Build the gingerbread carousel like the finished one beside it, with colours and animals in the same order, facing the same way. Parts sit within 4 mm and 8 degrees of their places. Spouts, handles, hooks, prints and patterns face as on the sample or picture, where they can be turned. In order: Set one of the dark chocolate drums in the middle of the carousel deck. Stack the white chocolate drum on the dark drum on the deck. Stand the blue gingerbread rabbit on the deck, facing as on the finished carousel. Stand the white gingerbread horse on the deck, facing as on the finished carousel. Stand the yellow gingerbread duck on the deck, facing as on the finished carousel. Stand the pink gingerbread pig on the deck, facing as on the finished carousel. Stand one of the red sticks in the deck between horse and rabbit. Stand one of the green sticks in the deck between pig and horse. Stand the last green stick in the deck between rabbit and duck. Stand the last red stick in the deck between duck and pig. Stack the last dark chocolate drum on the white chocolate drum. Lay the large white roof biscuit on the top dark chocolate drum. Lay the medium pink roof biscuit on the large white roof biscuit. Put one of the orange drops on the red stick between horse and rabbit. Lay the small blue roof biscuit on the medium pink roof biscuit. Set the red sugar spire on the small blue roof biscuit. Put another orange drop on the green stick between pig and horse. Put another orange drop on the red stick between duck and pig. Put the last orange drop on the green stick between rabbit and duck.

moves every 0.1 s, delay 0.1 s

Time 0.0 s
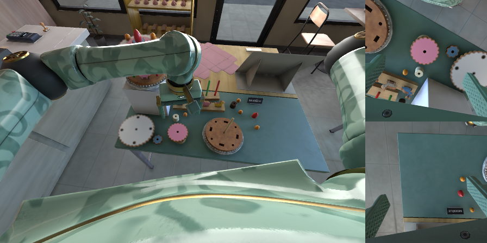C560 R660575297500600501401500487110e593544311 L499597313500600501401500487110e428548302 E492559

hold
R500501500 L500501500e500497501
R500505500e499504501 L500506500e499491502
R500511500e499508502 L500511500e499491503
R500516500e499513503 L499516500e499496504
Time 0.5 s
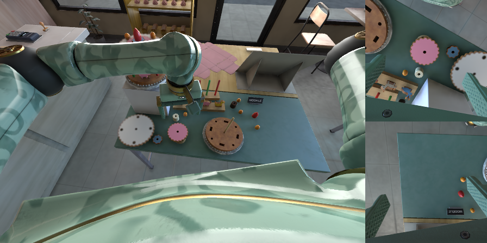C560 R660575297500600500401501487110e593544311 L499598313500600501401500487110e428545302 E492559

R499521500e499519504 L499521499e499502504
R499525500e499523504 L499525500e500507504
R500527500e499525503 L500527500e501510504
R500524500e500522503 L500524499e501511504
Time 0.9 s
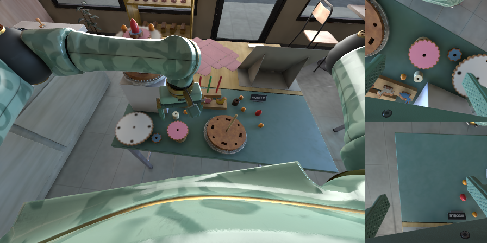C560 R660576296500600501401501487110e593542311 L499598312500600501401500487110e428536302 E492559

R500521499e500519504 L500521499e501512504
R500520499e500519504 L500520500499500500500e501513504
R500520500e500520504 L500521500e501513504
R500521500e500520504 L499521500e501513504
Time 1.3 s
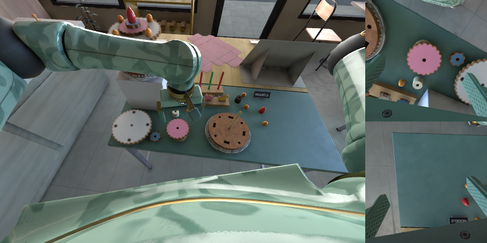C560 R660576293500600501401501487110e593542310 L500599309500600500401500487110e429532302 E492559

R500520499e500519504 L499519499e500513504
R500519499e500518504 L500519499e501513504
R499518499499500500500e500518504 L500519499e501512504
R500517500e500517504 L500518500e501511504
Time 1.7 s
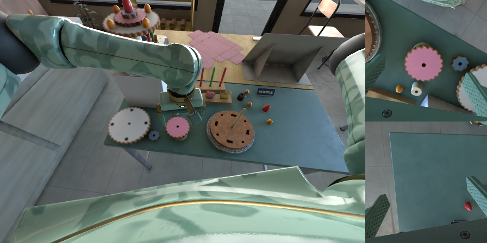C560 R661577291501600500401501487110e594542309 L500599307500600500401500487110e429529301 E492559

R500516500e501515504 L500516500e501511504
R500517500e501516505 L500517499e501511504
R500520499e501519505 L500520499e502512505
R500520499e501519505 L500520500e502512505
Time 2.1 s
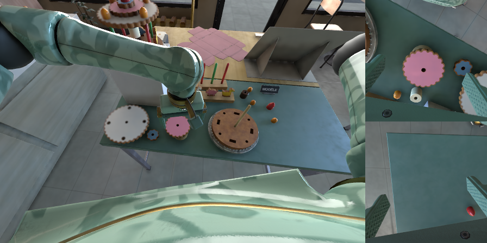C560 R661576288500600500401500487110e594541308 L500599304500600500401500487110e430526300 E492559

R500519499e501517505 L499518500e501510505
R499518499e501516506 L499517499e502509504
R499515499501500500500e501514506 L500515499e502508504
R500511499e502510505 L500511500e503503503
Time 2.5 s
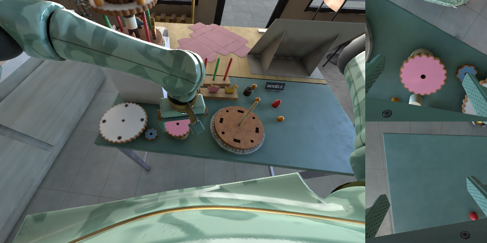C560 R661575285500600500401500487110e595539307 L500598300500600500401500487110e431521299 E492559

Re501504502 L500505499e503496501
L500500499501500500500
hold
hold
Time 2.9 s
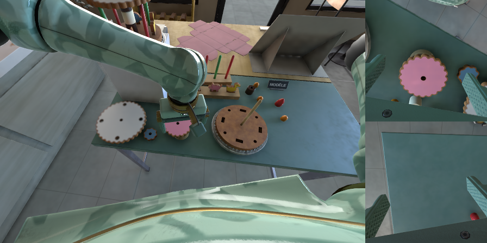C560 R662574283500600501401501487110e596538307 L501596299500600501401500487110e433517298 E492559

hold
hold
E503490
E510464
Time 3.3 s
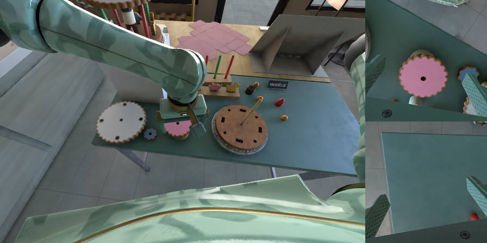C560 R662574283500600501401501487110e596538307 L501596299500600501401500487110e433517298 E492559

E519433
E526410
E527407
E521426
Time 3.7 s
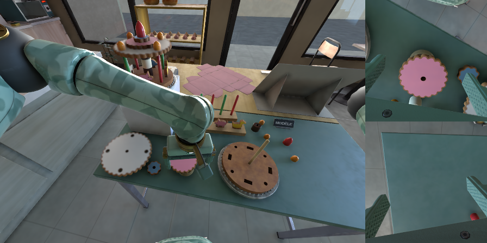C544 R665580266501600500400501496110e601544296 L506602296500600501400500495110e438523300 E497543

hold
hold
hold
hold
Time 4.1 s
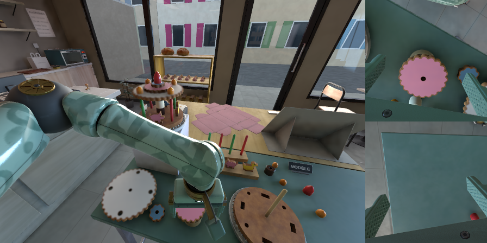C532 R667584255501600500400501501110e605549288 L510607294500600501400500501110e443527302 E500532

hold
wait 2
L493500499
L484501500
L474501500
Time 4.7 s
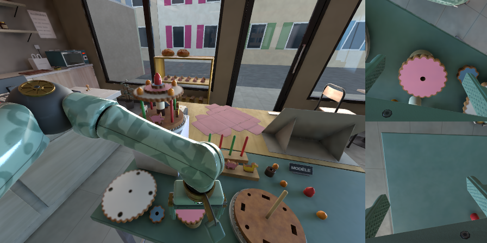C532 R667584255500600500400500501110e605549288 L509607294500600501400500501110e441527302 E500532

L469500499
L473499499
L481499499
L490500500
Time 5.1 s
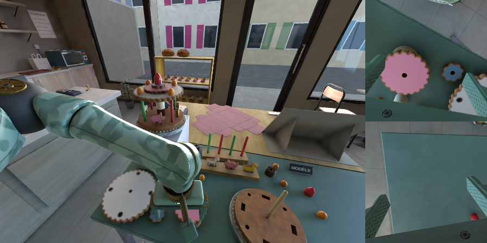C532 R667584255501600500400501501110e605549288 L498607294500600501400500501110e430527301 E500532

hold
hold
hold
hold
R498500497499500501500
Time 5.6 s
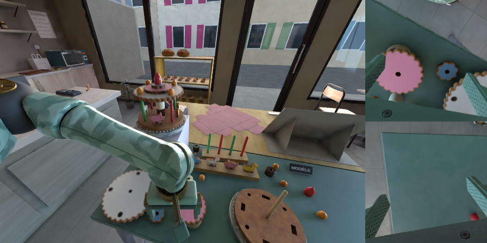C532 R667584255501600500400501501110e605549288 L495607294500600501400500501110e428527301 E500532

R496501493496501501500
R494501488494501502500e497498502
R491500484491501503500e496494503
R489499479488501504500e496494503
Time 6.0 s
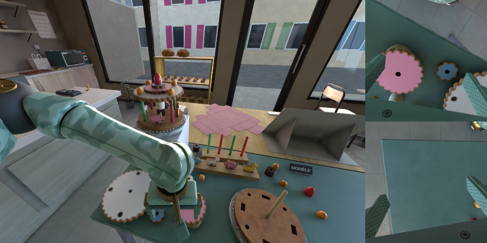C532 R666585252499600495400499502110e605549289 L495607294500600501400500501110e428527301 E500532

R487498475485501505500e495495503
R485496471483501506500e495495503
R483493467481500507500e493494504
R483489464478499507500e492493505
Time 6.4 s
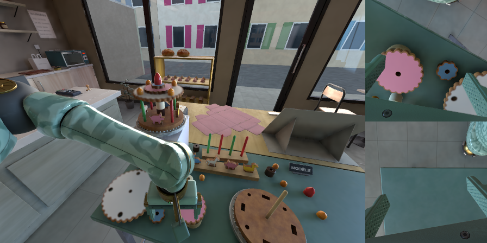C532 R660584242491596475400492505110e603546290 L495607294500600501400500501110e428527301 E500532

R483483462475497507500e491492505
R485478462474495507500e490491505
R489472462472493508500e489490505
R494466464471490508500e489490505
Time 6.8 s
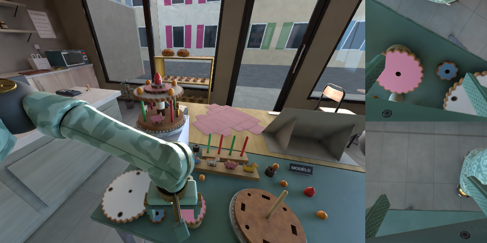C532 R653577226483581443402483506110e599542292 L495607294500600501400500501110e428527301 E500532

R500461468470486508500e486489506
R508458473470482508500e487489505
R518457481471478508500e485487505
R527459491473474509500e485486504
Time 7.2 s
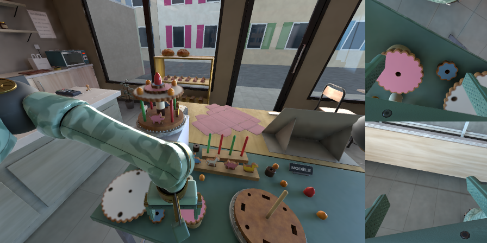C532 R652561212489547412404471497110e594537294 L495607294500600501400500501110e428526301 E500532

R536463502475470510500e483485504
R542470514478466511500e484486503
R546481528482462514500e482486503
R547494541485460516500e482485502
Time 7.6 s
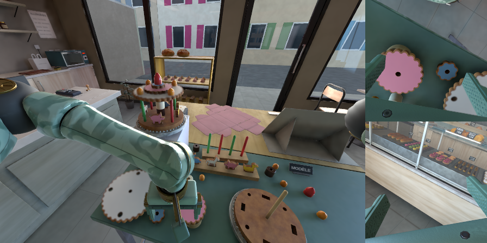C532 R666546212525513404417451472110e587530296 L495607294500600501400500501110e428526301 E500532

R543508553489458519500e481483501
R534522562493458523500e480483500 Le500500500
R520536568497459527500e479484500
R503548572499460531500e481485498
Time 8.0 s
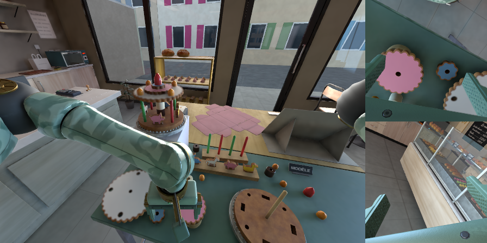C532 R685548233573514433462426444110e579523296 L495607294500600501400500501110e428527301 E500532

R484556571499462535500e480483497
R463562563497464540500e482482495
R445560554494465543500e482481494
R429555543490466545500e483481493
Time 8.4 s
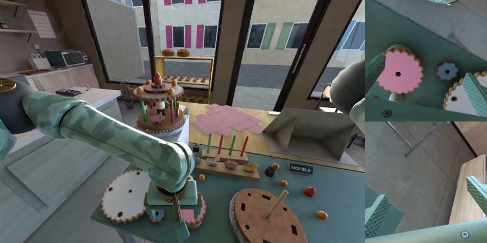C532 R680571262581554478535425445110e571516295 L495607294500600501400500501110e428526301 E500532

R417547528485466546500
R410536512481464545500
R408522497479462545500e488482490
R411506484478461544500e490482489
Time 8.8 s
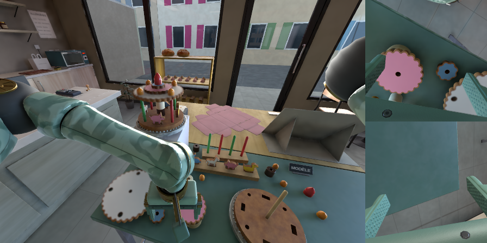C532 R647592277537593493592463492110e563509293 L495607294500600501400500501110e428527301 E500532

R419491471476462543500e490484490
R430478463475463542500e490486491
R442466458475464540500e492487490
R456457457476467538500e490488491
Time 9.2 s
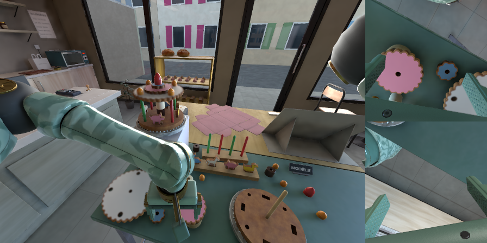C532 R612591267486593466583530547110e557502289 L495607294500600501400500501110e428527301 E500532

R469450458475470535500e492489491
R480446462475473532500e493491492
R489444468475476529500e493492492
R497444475475480526500e494493493
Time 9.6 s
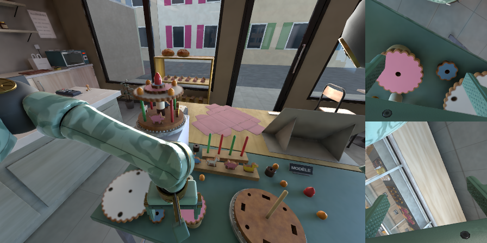C532 R597571250470561427529579554110e553497284 L495607294500600501400500501110e428526301 E500532

R502445481476482523500e494495494
R506449487478485520500e494495495
R508454492480487517500e495496495
R508459497481489514500e495497496
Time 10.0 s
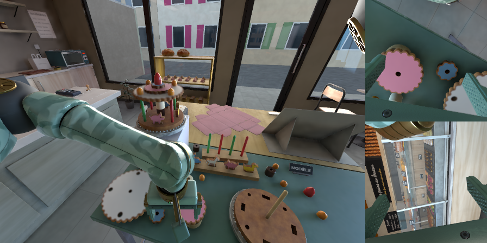C532 R596548241478522405486596526110e550494281 L495607294500600501400500501110e428527301 E500532

R508465500483491512500e495498497
R507471501486493509500e497498497
R506477501489495507500e497498497
R504483502492497505500e498498498
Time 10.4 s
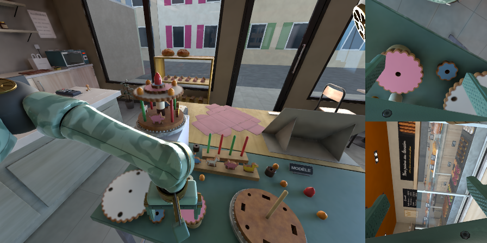C532 R600532241490496401467594499110e548492279 L495607294500600501400500501110e428526301 E500532

R502490501496498503500e499500500
R501496500498499501500e499500500
hold
hold
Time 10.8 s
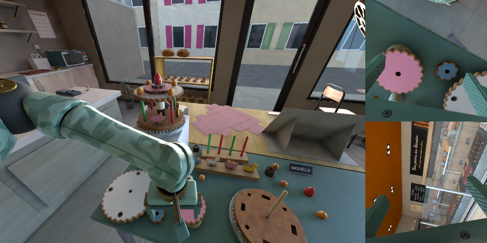C532 R601527241494488401462592491110e547492278 L495607294500600501400500501110e428527301 E500532

hold
hold
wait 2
R500501499500501500500
R499502498500502500500
